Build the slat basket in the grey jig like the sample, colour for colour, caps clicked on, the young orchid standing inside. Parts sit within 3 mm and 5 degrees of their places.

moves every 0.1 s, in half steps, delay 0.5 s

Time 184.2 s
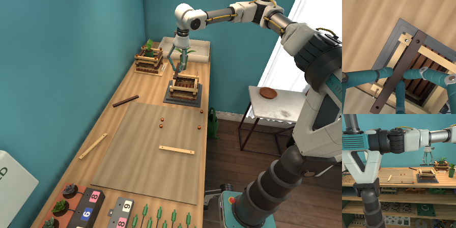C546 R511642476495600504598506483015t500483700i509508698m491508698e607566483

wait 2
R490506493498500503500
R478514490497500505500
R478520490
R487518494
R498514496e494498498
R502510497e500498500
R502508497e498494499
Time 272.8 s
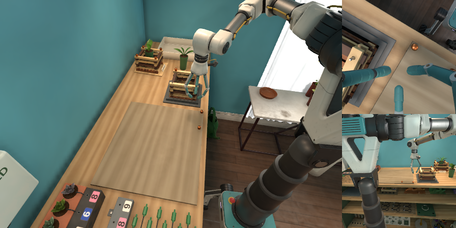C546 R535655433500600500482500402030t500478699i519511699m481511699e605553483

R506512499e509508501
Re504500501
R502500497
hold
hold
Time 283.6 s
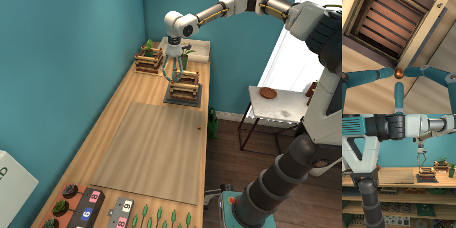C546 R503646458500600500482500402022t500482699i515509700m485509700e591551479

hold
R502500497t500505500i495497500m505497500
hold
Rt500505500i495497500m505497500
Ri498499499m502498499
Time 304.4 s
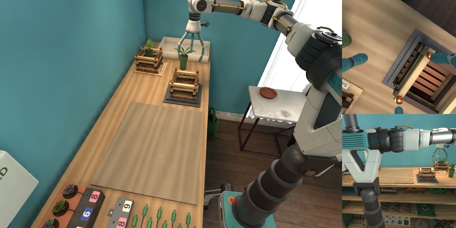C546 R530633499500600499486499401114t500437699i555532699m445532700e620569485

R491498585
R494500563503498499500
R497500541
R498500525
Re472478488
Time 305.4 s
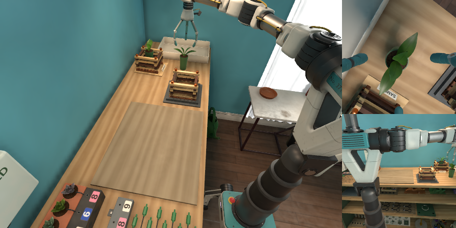C546 R524633544500600499488499401114t500436699i555532699m445532700e593567480

R507556497
R505576496
R503586495
R503584495
R503568495
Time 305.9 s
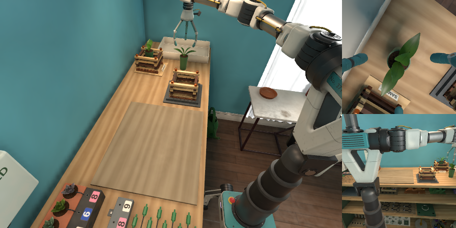C546 R524634544500600500488500401114t500436699i555532699m445532700e592567480

R503548495
R503528495
R503516495
hold
hold
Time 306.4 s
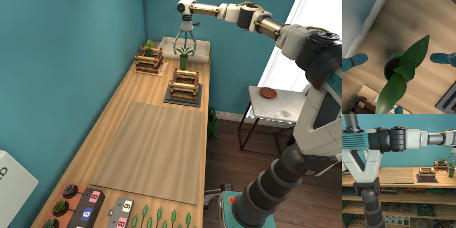C546 R524651544500600500488500401114t500436699i555532699m445532700e593572480

hold
hold
hold
hold
R506494492
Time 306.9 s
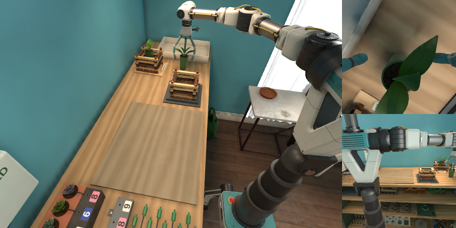C546 R524657545500600500488500401114t500436699i555532699m445532700e592575480

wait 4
R503498495t500503500i497498500m502499500
R503500495t500509500i492496500m507496500
Rt500512500i489494500m510494500
Rt500512500i489494500m510494500
Rt500512500i489494500m510494500
Rt500512500i489494500m510494500
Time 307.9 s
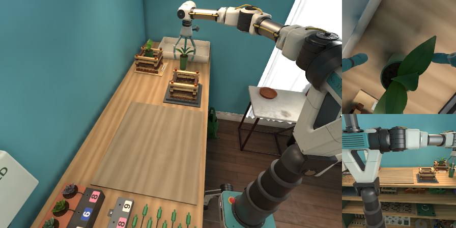C546 R525657544500600500488500401114t500436699i555532699m445532700e593575480

Rt500512500i490494500m511494500
Rt500512500i490494500m511494500
Rt500510500i491494500m511494500
Rt500505500i496498500m505498500
R503490495t500502499m503498499
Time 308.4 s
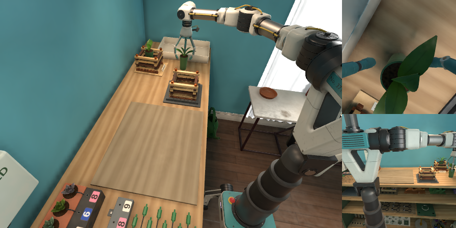C546 R525657544500600500488500401083t500453699i541524699m457524700e593575480

R503482495t500506498i493496498m507495498
R503468495502498501500
R504452493502494501500
R504432493500484500500
R504412493500472500500
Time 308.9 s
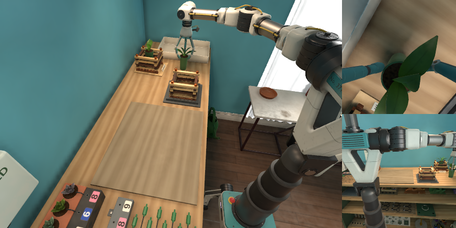C546 R525657544500600500488500401056t500467700i530517700m470518700e593575480

R502396489500462500500e487468498
R503386485500456500500e491462499
R505384472500454500500
R504388455500452500500
R502406429500452500500
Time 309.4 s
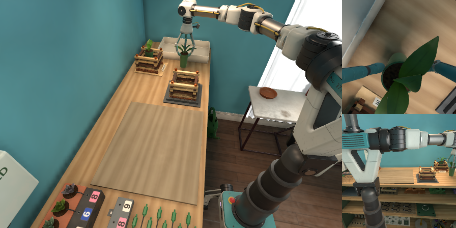C546 R525651544500600500491500400055t500467699i529517699m470518700e594573481

R501424409500452500500
R502450393500452500500
R500468385500452500500
R501484380498452499500
R499492379498452499500
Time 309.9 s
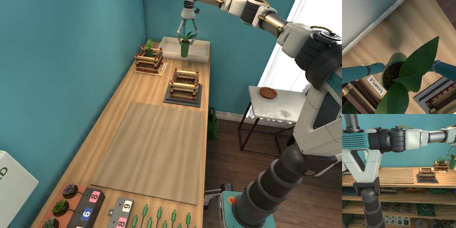C546 R525629541500600500522500402055t500467699i529517699m470517700e597566481

R500494377498452499500
R500496377498452499500
R500496377498452499500
R500498377497452501500
R499498379497452501500
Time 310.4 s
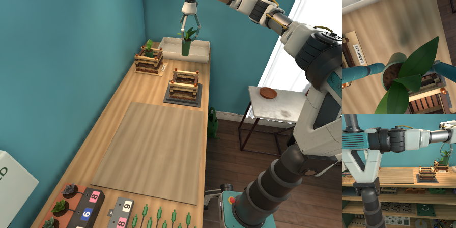C546 R524618520499600501554501416055t500467699i529517699m470517700e608566484

R501500380498452499500
R501516387498452499500
R500538399498452499500
R501568431500452500500
R501590462500454500500
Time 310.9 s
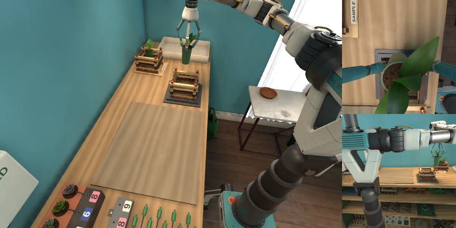C546 R523618497500600501578501437055t500467699i529517699m470517700e613567484

R503596485499464502500
R502590494497476501500e511508502
R502570497e508506503
R502552497t500505500m508496498e503504502
R501534498e504506501
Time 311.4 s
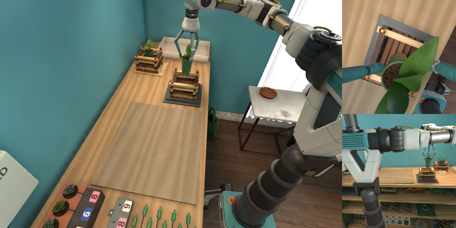C546 R523624473500600501596500472055t500467699i529517699m470517700e612568484

R501522498e502504501
Re503502499
R502502497
R502496497502500501500
hold
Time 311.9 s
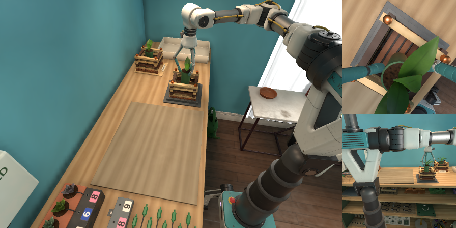C546 R523642471500600500599500489055t500467699i529517699m470517700e614570484

hold
hold
hold
hold
R501498498
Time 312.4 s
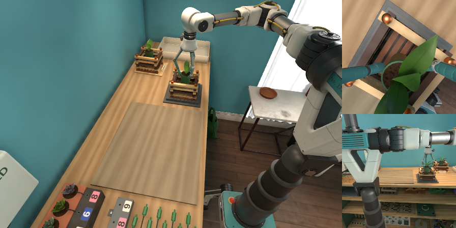C546 R522645471500600500599500489055t500467700i529517699m470518699e614570484

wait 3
R501502498
R499510497
R499514497
R501512496t500505499m506495499
R502508497
R502504497
